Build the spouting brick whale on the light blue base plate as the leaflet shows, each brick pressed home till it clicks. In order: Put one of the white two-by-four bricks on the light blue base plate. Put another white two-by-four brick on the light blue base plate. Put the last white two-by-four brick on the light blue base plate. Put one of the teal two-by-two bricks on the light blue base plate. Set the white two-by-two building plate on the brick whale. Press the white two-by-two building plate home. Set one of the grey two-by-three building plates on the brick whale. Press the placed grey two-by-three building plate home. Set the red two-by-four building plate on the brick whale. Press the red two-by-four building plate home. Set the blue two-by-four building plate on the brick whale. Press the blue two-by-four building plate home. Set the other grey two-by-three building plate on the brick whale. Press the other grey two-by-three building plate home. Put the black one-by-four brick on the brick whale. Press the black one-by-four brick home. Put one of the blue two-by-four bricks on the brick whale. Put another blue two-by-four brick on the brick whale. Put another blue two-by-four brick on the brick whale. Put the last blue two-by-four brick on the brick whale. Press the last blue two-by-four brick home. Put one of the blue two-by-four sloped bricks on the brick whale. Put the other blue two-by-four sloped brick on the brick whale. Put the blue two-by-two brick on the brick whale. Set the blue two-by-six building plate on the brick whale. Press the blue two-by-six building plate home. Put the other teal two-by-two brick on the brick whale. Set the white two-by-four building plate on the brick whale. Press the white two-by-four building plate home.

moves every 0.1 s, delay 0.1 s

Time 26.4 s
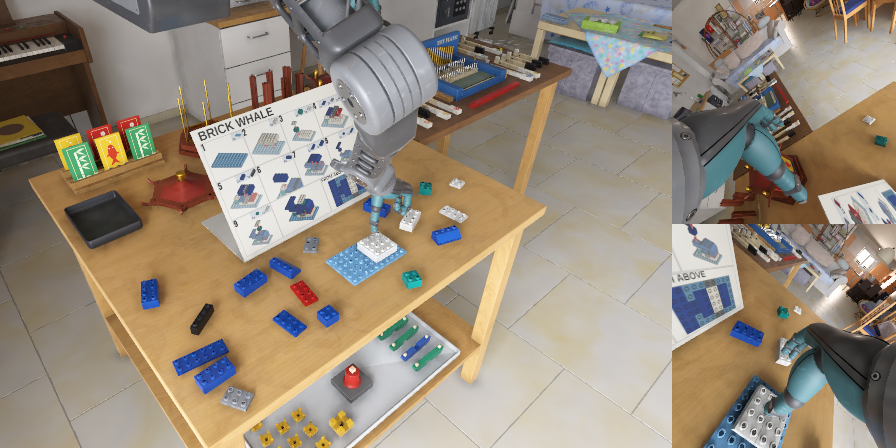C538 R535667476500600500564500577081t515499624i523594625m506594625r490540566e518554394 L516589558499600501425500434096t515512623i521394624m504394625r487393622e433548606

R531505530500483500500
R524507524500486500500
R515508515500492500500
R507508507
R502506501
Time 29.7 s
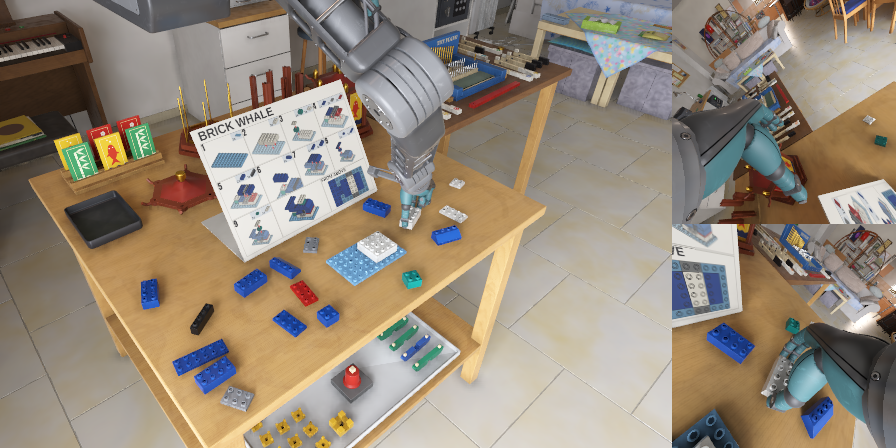C538 R549674490500600500542500591061t515507625i524583626m506583625r490541562e525562407 L516589558499600501425500434096t515512623i521394624m504394625r487393622e433548606

R489479487500494500500
R482485479500487500500
R478492475500479501500
R477496475501473501500
R477498475501472500500
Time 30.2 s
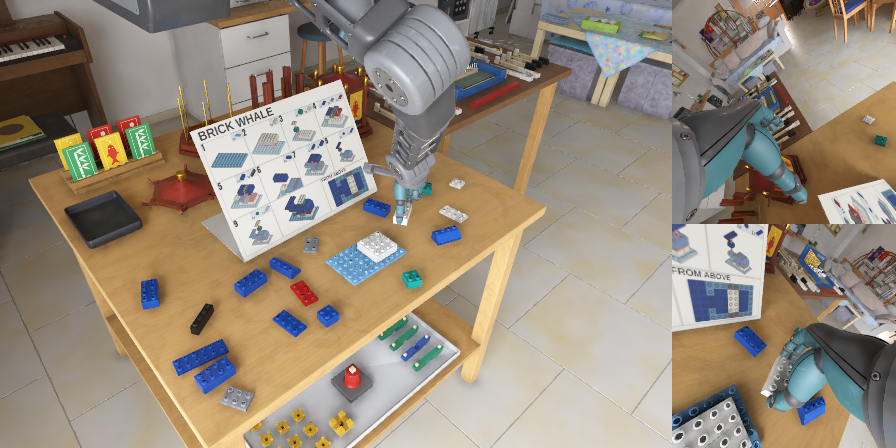C538 R541666482500600499522501598061t515507625i524583626m506583625r490541561e528550402 L516589558499600500425500434096t515512623i521394624m504394625r487393622e433548606

R476499473500472500500
R475499472500472500500e511481505
R476498472500471501500e507486503
R474500470499471501500e504489501
R475500472499471501500
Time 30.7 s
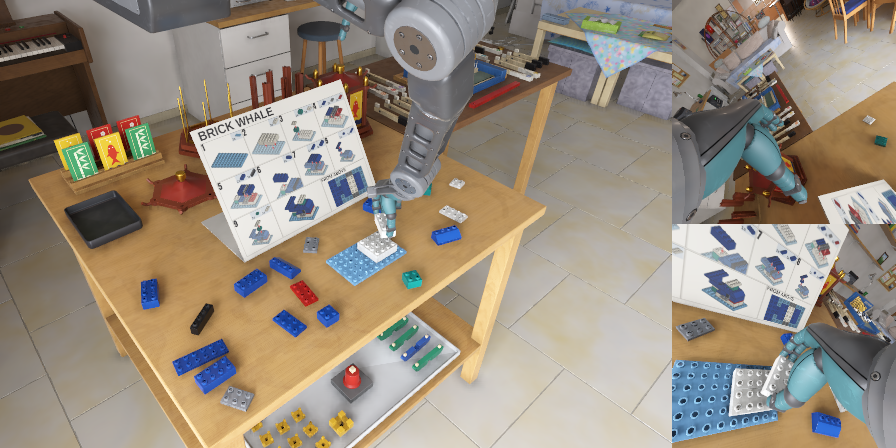C538 R529665468500600500474500596061t515507625i524583626m506583625r490541561e533540403 L516589558499600501425500434096t515512623i521394624m504394625r487393622e433548606

R475501473500471500500
R477503474500474501500
R481506478500479501500
R487507485499487500500
R493507493500494500500
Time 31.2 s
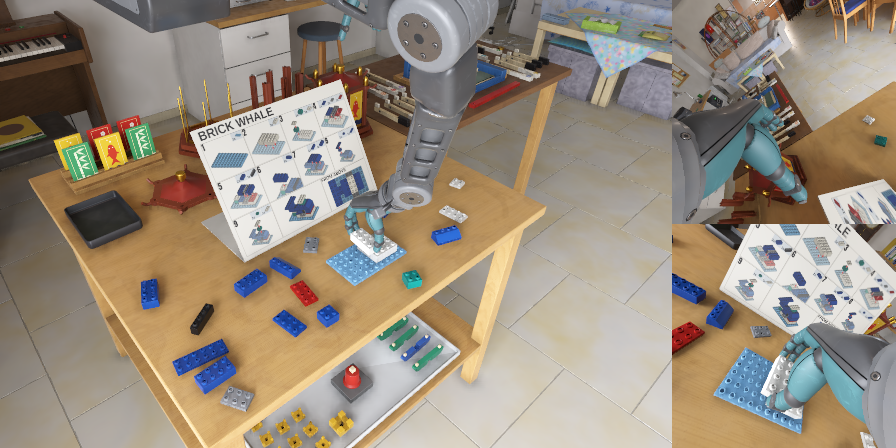C538 R518667456500600500436500576061t515507625i524583626m506583625r490541561e534538403 L516589558499600501425500434096t515512623i521394624m504394625r487393622e433548606

R497505498
R500503500
hold
hold
hold
R500509501498500500500t499508500i500496500m500496500
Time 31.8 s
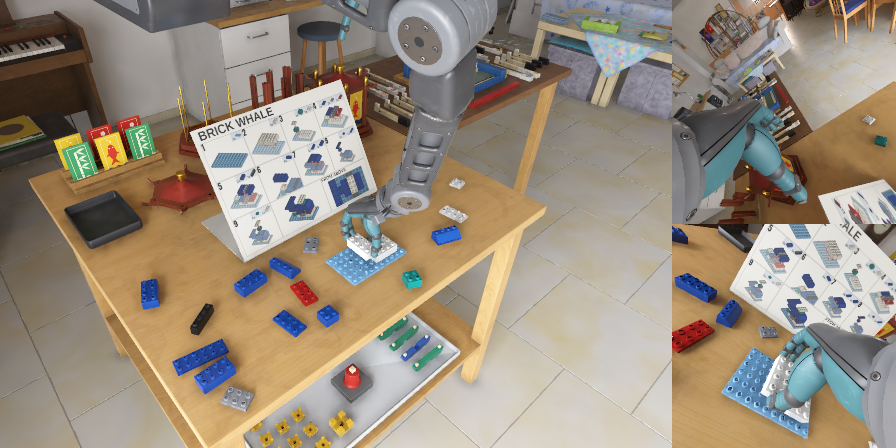C538 R517669455500600500434500575061t515507625i524583626m506583625r490541561e534539404 L516589558499600501425500434096t515512623i521394624m504394625r487393622e433548606

R499516502498499501500t500521498i499490499m500490498
R499515502498499501500t501535494i499483498m500483497r500500498
R500508500t503541491i498480497m499480495r500501497
Rt503542490i498479497m499478495
Ri498479496m499478494r500501498
